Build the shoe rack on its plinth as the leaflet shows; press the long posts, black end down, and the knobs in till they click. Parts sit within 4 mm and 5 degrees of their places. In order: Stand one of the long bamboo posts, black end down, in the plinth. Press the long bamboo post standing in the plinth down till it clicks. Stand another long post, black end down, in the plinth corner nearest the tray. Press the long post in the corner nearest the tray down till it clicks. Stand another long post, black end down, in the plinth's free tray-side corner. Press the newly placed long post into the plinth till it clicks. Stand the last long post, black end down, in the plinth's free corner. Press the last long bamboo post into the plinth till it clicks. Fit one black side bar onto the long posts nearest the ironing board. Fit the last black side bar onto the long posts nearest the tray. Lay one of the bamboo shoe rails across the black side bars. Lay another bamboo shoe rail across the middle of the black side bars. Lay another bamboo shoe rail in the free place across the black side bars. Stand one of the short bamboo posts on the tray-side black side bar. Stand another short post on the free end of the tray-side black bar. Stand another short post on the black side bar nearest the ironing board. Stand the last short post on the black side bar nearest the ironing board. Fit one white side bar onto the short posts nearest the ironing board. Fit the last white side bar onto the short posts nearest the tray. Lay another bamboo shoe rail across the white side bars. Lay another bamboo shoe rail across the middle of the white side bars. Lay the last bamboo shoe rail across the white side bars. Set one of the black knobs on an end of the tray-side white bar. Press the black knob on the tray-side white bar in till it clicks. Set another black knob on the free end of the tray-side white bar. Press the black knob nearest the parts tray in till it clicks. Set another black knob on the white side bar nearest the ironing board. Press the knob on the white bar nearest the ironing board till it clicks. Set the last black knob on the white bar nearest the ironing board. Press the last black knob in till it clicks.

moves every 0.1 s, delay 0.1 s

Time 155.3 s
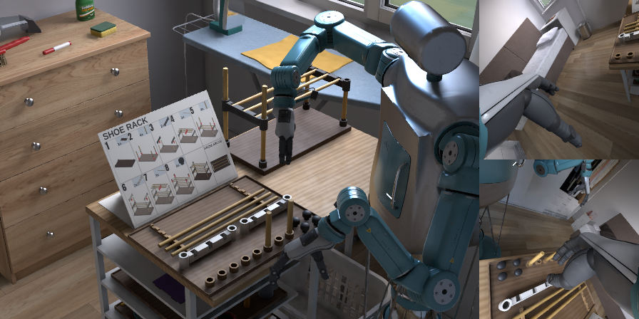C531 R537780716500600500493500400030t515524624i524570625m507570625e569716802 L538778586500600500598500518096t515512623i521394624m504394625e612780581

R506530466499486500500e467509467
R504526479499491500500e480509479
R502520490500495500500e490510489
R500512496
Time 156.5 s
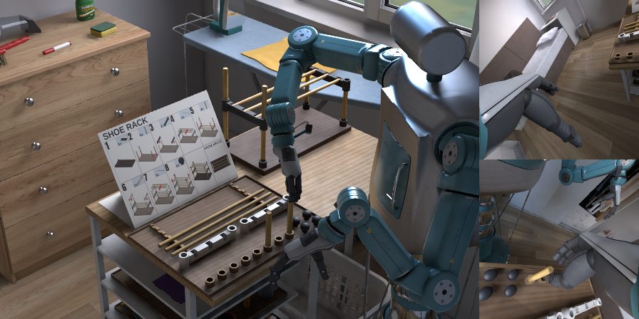C531 R540798700500600500516500401030t515524624i524570625m507570625e552723787 L538778586500600500598500518096t515512623i521394624m504394625e612780581

R500516500t500506500i500496500m500495500
R500514500i500496500m500495500
R500509500t500505500i500496500m500495500
R500505500t500504500i500496500m500495500
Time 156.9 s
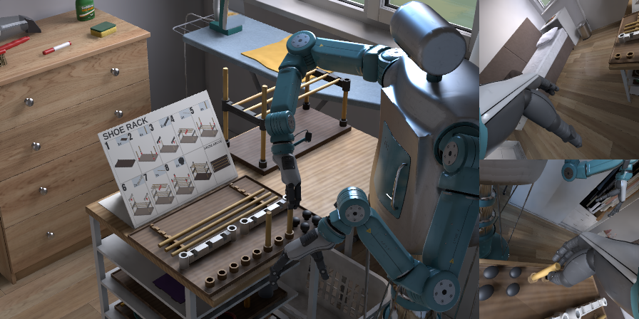C531 R540804699500600500516500401021t515530624i524566625m507565625e552726785 L538778586500600500598500518096t515512623i521394624m504394625e612780581

Rt500504500i500496500m500494500
Rt500504500i500496500m500494500
Rt500504500i500496500m500494500
Rt500502500i500495500m500494500
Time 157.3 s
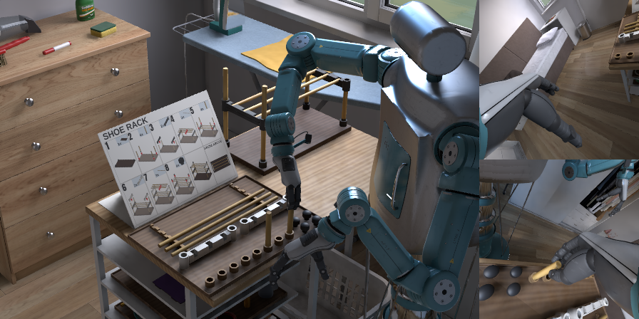C531 R540805699500600500516500401011t515534625i524562625m507558626e551727785 L538778586500600500598500518096t515512623i521394624m504394625e612780581

Rt500502499i500499500m500499499
Rt500507498i499499499m499498498
Rt501512496i499497498m499497497
hold
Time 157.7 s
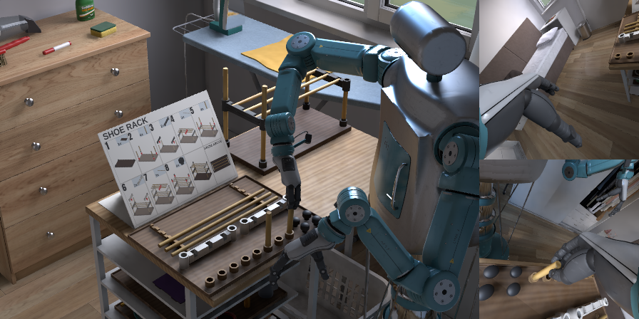C531 R540805699500600500516500401008t515535624i524561625m506556625e551727785 L538778586500600500598500518096t515512623i521394624m504394625e612780581

R500499500i499494498m500496498
R500493500i499493498m500497499
R500485501500501500500
R498478507500503500500e506486509
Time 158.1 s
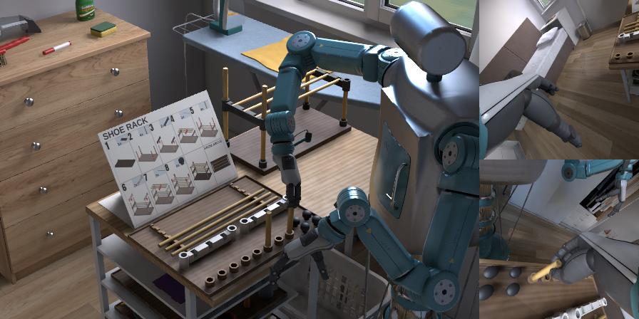C531 R540803700500600500516500401006t515537624i524561625m506555624e552726785 L538778586500600500598500518096t515512623i521394624m504394625e612780581

R495474514500505500500
R491471524500510500500
R487470535500514500500
R484471544500517499500
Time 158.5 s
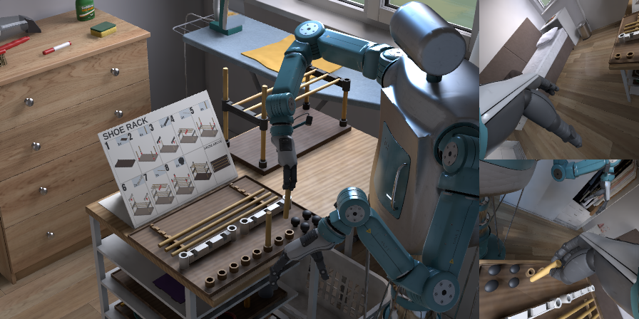C531 R537791708499600500504500400006t515537624i524561625m506555624e557720792 L538778586500600500598500518096t515512623i521394624m504394625e612781581

R482472549500519499500
R481473551501521500500
R480473552501522500500
R480473553500521500500
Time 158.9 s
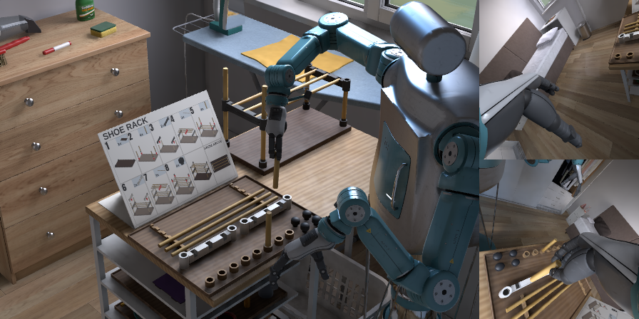C531 R529779729499600500475500403006t515537624i524561625m506554624e576719806 L538778586500600500598500518096t515512623i521394624m504394625e612781581

R479473553500521500500
R480473553501522500500
R480473553501522500500
R480473553500521500500
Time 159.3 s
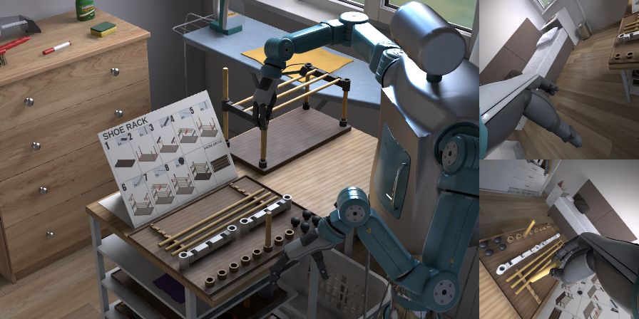C531 R520767752499600500445499416006t515537624i524561625m506554624e591720812 L538778586500600500598500518096t515512623i521394624m504394625e612781581

R480473553500521500500i498492498m500499500
R482474553501521499500
R485476552501521500500
R490481550501520500500
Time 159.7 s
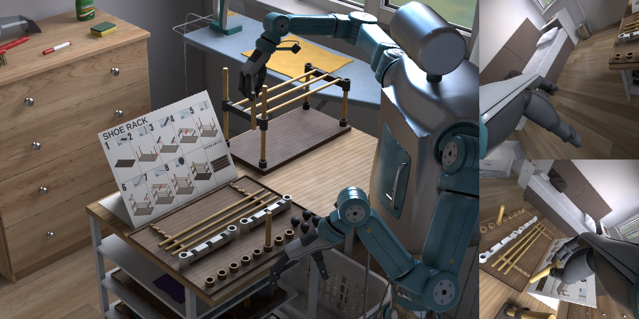C531 R513755776500600499422500438006t515537624i524561626m506555625e597720814 L538778586500600500598500518096t515512623i521394624m504394625e612781581

R496485547501518500500e508505501 Le500499500
R505489547501518500500
R513492550501519500500
R521495553501520500500
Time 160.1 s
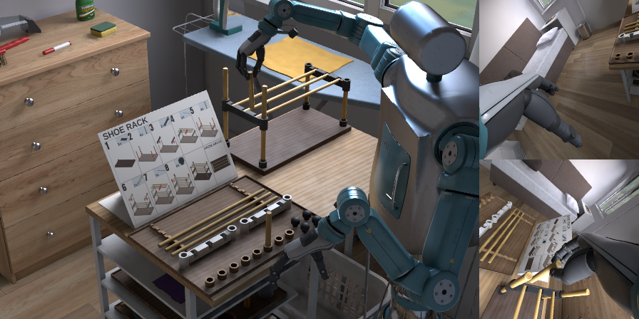C531 R513749797500600500407500463006t515537624i524561626m506555625e601722814 L538778586500600500598500518096t515512623i521394624m504394625e612780581

R526496554500520500500
R529497554500520500500e525512500
R530497555501521500500e522511499
R530497555501521500500e520510498
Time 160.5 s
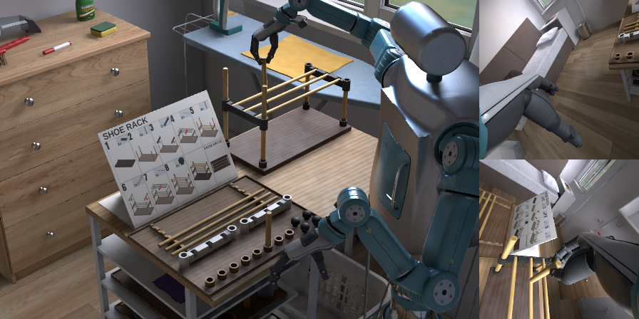C531 R524748821500600500400500493006t515537624i524561626m506555625e612726815 L538778586500600500598500518096t515512623i521394624m504394625e612781581

R530497555501521500500
R530498555500521499500
R530498555500521499500
R530497555501521500500
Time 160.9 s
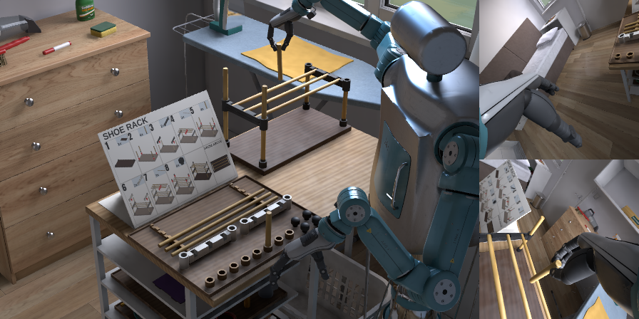C531 R538746845500600499403500524006t515537624i524561626m506555625e620729814 L538778586500600500598500518096t515512623i521394624m504394625e612780581

R530497555501521500500e502498500
R530498555501521500500e498496501
R529498554501520500500t500508498i498492497e494493502
R528500552501519499500e491492501
